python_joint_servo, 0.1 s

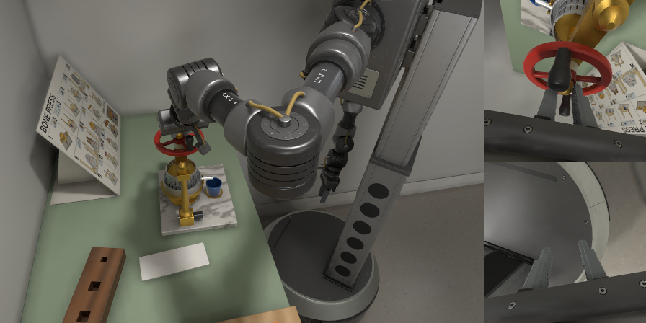R joints 5 8 -116 26 6 -5 -93, 82 -174 397, 3 24 -97, 47 -86 -19, 40. L joints 107 101 -111 132 -52 -1 -99, 378 435 1022, 47 -37 -80, 62 78 0, 21. Torso joints 798. Base. Camera -90 1000 1572, 34 -67 -66, -87 -49 6
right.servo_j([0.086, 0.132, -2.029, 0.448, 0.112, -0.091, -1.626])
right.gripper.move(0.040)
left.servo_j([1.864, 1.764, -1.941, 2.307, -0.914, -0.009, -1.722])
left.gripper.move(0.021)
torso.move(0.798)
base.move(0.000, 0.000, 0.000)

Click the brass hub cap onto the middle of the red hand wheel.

right.servo_j([0.087, 0.132, -2.029, 0.451, 0.111, -0.092, -1.626])
left.servo_j([1.852, 1.758, -1.961, 2.296, -0.889, -0.018, -1.738])
left.gripper.move(0.000)
